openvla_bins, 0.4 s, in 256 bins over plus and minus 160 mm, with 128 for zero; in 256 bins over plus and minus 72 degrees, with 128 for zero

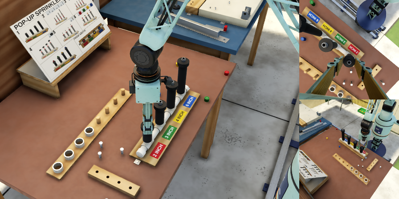R -9 90 1294, 0 72 69, 5 69 -72, 49. Camera 1109, 0 -72 -69

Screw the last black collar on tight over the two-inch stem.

128 128 128 128 138 139 87
